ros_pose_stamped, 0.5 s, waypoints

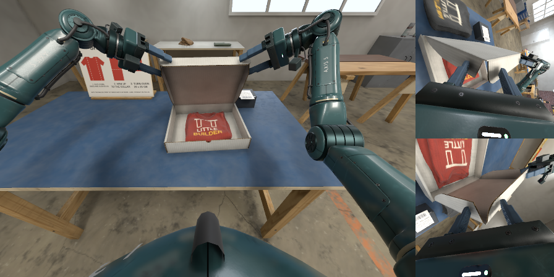R 643 -138 292, 32 81 -49, -48 58 66, 67. L 624 152 293, 45 -75 -49, -37 -65 66, 67. Base. Head 0 42. Camera 113 0 424, 74 0 -67, 0 -100 0
right_pose: {position: {x: 0.6429, y: -0.1376, z: 0.2923}, orientation: {x: -0.147, y: 0.849, z: 0.432, w: 0.265}}
right_gripper: {position: 0.0674}
left_pose: {position: {x: 0.6237, y: 0.1518, z: 0.2930}, orientation: {x: 0.859, y: -0.072, z: 0.297, w: 0.412}}
left_gripper: {position: 0.0672}
base: {forward: 0.0000, left: 0.0000, turn_left: 0.000}
head: {pan: 0.001, tilt: 0.733}

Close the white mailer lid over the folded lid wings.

right_pose: {position: {x: 0.6193, y: -0.1370, z: 0.2696}, orientation: {x: -0.208, y: 0.857, z: 0.402, w: 0.246}}
right_gripper: {position: 0.0642}
left_pose: {position: {x: 0.5997, y: 0.1480, z: 0.2703}, orientation: {x: 0.872, y: -0.135, z: 0.276, w: 0.381}}
left_gripper: {position: 0.0635}
base: {forward: -0.0001, left: 0.0002, turn_left: 0.000}
